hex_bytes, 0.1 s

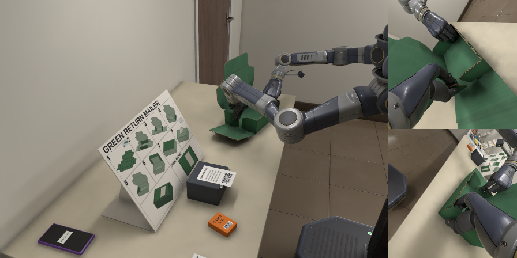R 367 716 1374, -7 100 5, -44 2 -90, 3, tips 17 33 124, 21 53 121, 5 50 120, -11 47 61, -22 43 51. L 171 688 1235, -20 97 13, -56 0 -83, 0, tips 15 -39 124, 24 -50 125, 6 -52 125, -10 -40 58, -22 -40 53. Base. Camera 742, -1 51 86, 100 2 0

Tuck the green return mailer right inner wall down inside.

800800800800800800FFF8008008008008008007F980580C8008008008008008008117F68147FD80B7E6FFF800800800800800800800800800800800800800800800800800800
